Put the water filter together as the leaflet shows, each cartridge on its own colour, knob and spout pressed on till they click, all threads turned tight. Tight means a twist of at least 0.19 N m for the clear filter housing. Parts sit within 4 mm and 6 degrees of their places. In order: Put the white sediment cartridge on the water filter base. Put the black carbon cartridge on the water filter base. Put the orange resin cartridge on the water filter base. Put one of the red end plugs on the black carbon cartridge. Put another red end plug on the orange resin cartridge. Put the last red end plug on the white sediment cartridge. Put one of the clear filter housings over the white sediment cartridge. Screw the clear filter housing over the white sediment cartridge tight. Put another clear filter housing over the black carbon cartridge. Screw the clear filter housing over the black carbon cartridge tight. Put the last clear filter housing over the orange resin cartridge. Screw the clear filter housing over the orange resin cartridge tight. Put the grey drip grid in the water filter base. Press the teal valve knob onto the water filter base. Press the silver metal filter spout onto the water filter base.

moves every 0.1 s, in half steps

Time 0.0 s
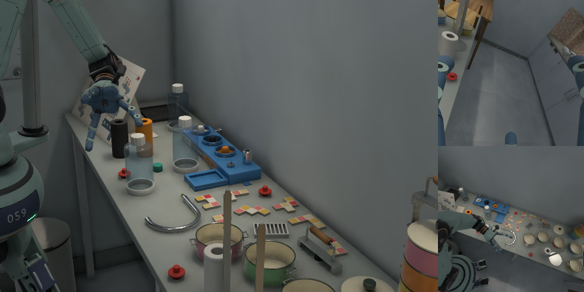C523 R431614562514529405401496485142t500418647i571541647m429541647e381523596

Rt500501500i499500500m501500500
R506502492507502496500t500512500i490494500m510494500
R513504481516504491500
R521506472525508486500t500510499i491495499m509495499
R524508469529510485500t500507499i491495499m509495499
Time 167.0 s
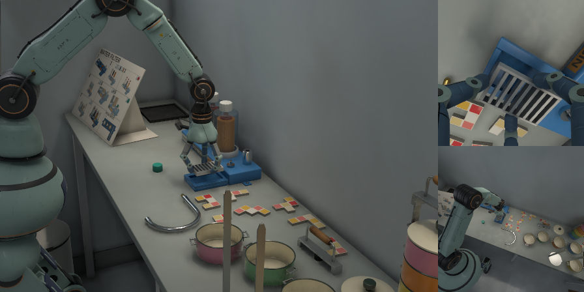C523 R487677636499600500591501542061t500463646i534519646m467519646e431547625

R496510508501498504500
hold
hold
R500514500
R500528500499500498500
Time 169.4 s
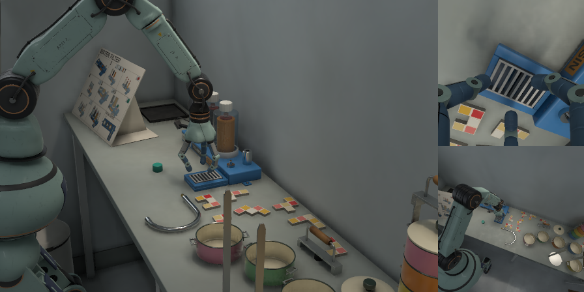C523 R485675637501600501594499535052t500465646i529517646m471517646e430547626

R476462516501532496500t500504501i497498501m502499501
R471468520503536495500t500503500i496498500m503498500
R465476522503536495500t500499500i500499500m500500501
R461484523503536497500t500499500
R462494525505536496500t500499500i502501500m499501500
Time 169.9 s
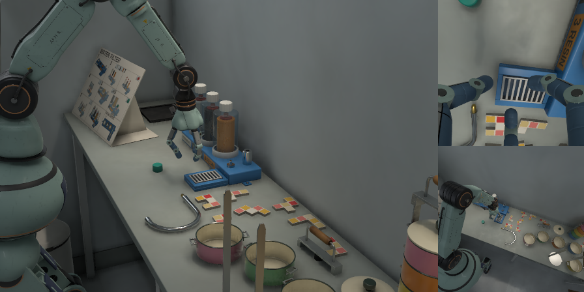C523 R476668643505600502600494502050t500467646i528516646m472516647e421538627

R460502527504536499500
R460502525504536501500
R460500525504538501500
R462498525503536501500
R462498525503536503500
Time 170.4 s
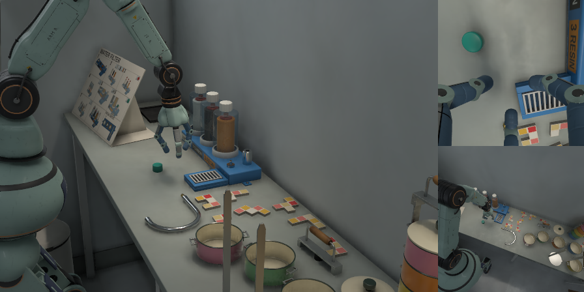C523 R466668650506600502594495467050t500467646i529516646m472517646e415535630

R459498523503538503500
R459498523502536506500
R462504525500536506500
R464510524500536506500
R467516523500536506500
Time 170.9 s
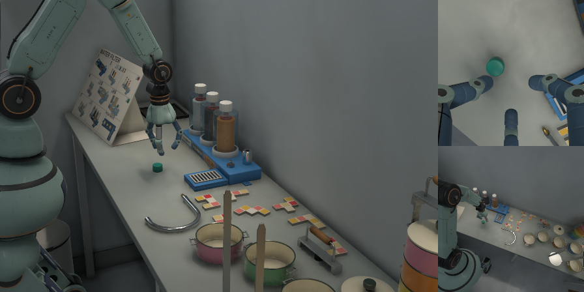C523 R455669656502600501578499437050t500467646i529516646m472517646e411533633

R471520520500536506500
R478524515500532506500
R484522509499526504500
R491514505
R496506501500504500500
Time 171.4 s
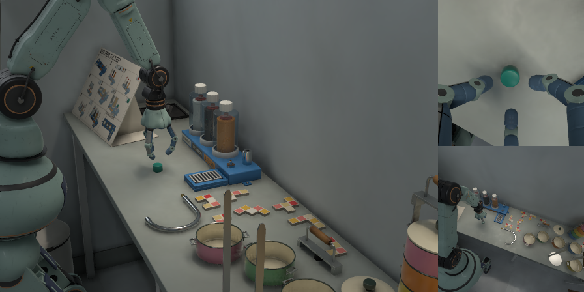C523 R450674659499600500562500421050t500467646i529516646m472517646e414536637

R500500500
hold
R500504500
R500528500
R501552502t500504500i496498500m504497500
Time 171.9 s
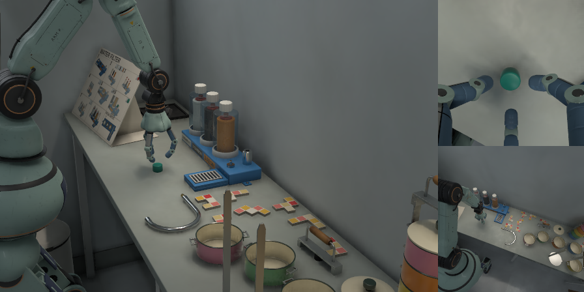C523 R450678659499600500562500421050t500467646i529516646m472517646e415537638

R501556502
R500546500t500504500i496498500
R500524500t500504500i496498500m504498500
R500508500t500504500i496498500m504498500
Rt500504500i496498500m504498500
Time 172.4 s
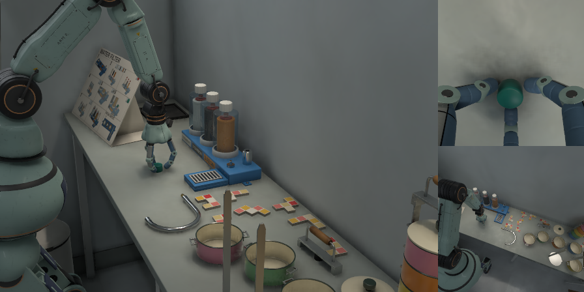C523 R450686659499600500562500421036t500474646i523513646m478513646e421543641

Rt500504500i496498500m504498500
Rt500504500i496498500m504498500
Rt500504500i496498500m504498500
Rt500499500i499499500m500499500
Rt500513494i483490491m518489490
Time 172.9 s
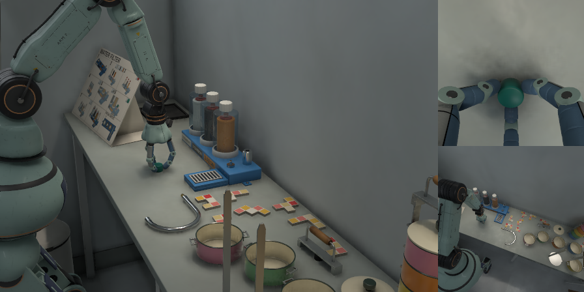C523 R450686659499600500562500421030t500477647i519511647m481511647e421543641

Rt500528485i467481476m533480475
Rt500537475i459476461m542476460
R500496500m540477462
R500478500t500531481i464479470m536479470
R502458499500502500500t500524487i469481478m530482478
